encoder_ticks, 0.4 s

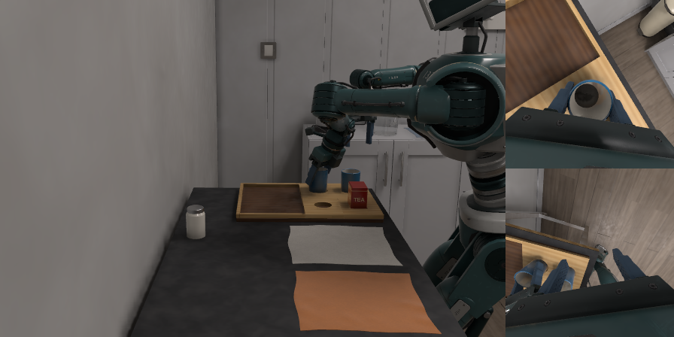R joints 96 85 -98 127 -91 88 -94, 333 -352 152, 1 -1 -100, -69 -72 0, 82. L joints 88 -12 -111 80 -115 60 -104, 439 -181 60, 39 -21 -90, -47 -88 0, 58. Torso joints 392. Base. Camera 120 1511 543, 29 -92 -25, -95 -30 0
3141,3019,936,3496,1011,3052,975,82,3055,1907,785,2956,741,2731,865,58,392,0,0,2048

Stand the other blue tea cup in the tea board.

3140,3019,936,3494,1011,3051,973,82,3041,1902,774,2943,732,2721,866,48,392,0,0,2048
